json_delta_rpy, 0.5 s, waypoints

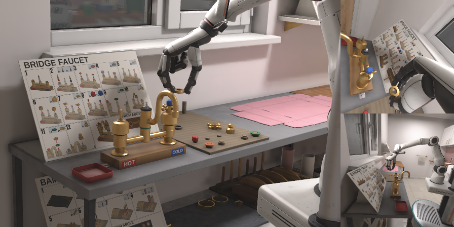R 653 196 177, -1 1 -100, 45 89 1, 26, tips 21 41 176, 34 89 179, 9 88 178, -14 61 80, -31 60 73. Base. Camera -927 921 559, 88 -39 -26, -39 -92 4

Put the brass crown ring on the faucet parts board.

{"arm": {"position": {"x": 78.6, "y": -39.1, "z": -81.8}, "rotation": {"roll": -0.3, "pitch": -0.4, "yaw": -0.1}, "grip": 0.09, "thumb": {"thumb_x": 0.9, "thumb_y": 8.7, "thumb_z": -1.8}, "index": {"index_x": -0.9, "index_y": -5.0, "index_z": -1.2}, "middle": {"middle_x": -0.1, "middle_y": -3.9, "middle_z": -1.3}, "ring": {"ring_x": -0.2, "ring_y": -0.1, "ring_z": -0.2}, "little": {"little_x": 0.5, "little_y": 0.0, "little_z": 0.1}}, "base": {"forward": -0.2, "left": 0.0, "turn_left": 0.0}}
